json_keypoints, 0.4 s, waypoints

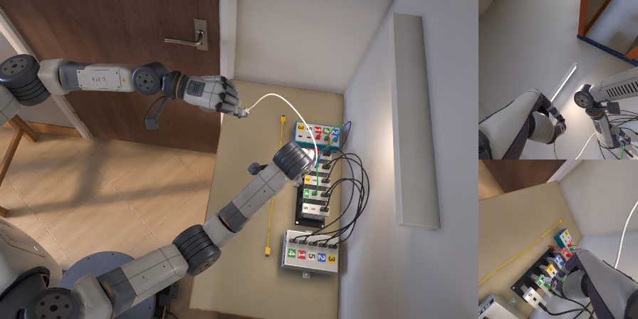R 685 -434 1018, -6 -47 -88, 81 49 -32, 0, tips 15 40 125, 16 52 126, 6 44 67, -10 42 60, -22 41 54. L 640 -242 1255, 43 -69 -58, 4 65 -75, 0, tips 15 -38 124, 16 -56 126, 7 -45 63, -10 -43 56, -22 -41 51. Base. Camera 255 -473 2000, 35 20 -91, 58 -82 4
{"right": {"points": [692.8, -377.8, 1124.2, 677.1, -438.6, 1021.5, 693.3, -428.7, 1015.1], "thumb": [15.4, 40.1, 125.2], "index": [16.4, 52.3, 125.8], "middle": [6.1, 43.5, 67.5], "ring": [-9.9, 41.9, 59.9], "little": [-21.7, 40.7, 54.2]}, "left": {"points": [588.1, -158.8, 1324.4, 640.6, -235.4, 1247.8, 639.7, -248.4, 1262.9], "thumb": [15.0, -37.7, 124.1], "index": [16.0, -55.9, 125.5], "middle": [6.5, -44.8, 62.5], "ring": [-10.3, -43.2, 56.1], "little": [-21.9, -41.5, 50.8]}, "base": [0.0, 0.0, 0.000]}

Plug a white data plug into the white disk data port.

{"right": {"points": [687.6, -386.8, 1119.7, 675.6, -448.3, 1016.8, 692.2, -438.8, 1011.1], "thumb": [15.5, 47.5, 123.0], "index": [17.4, 44.1, 123.8], "middle": [6.1, 43.5, 67.6], "ring": [-10.0, 41.9, 60.1], "little": [-21.4, 40.7, 54.2]}, "left": {"points": [583.6, -162.2, 1323.5, 636.1, -238.8, 1246.9, 635.2, -251.9, 1262.0], "thumb": [16.9, -54.6, 118.0], "index": [19.0, -38.4, 118.5], "middle": [6.5, -44.8, 62.3], "ring": [-10.7, -42.7, 55.6], "little": [-21.2, -40.7, 51.4]}, "base": [0.0, -0.1, 0.000]}
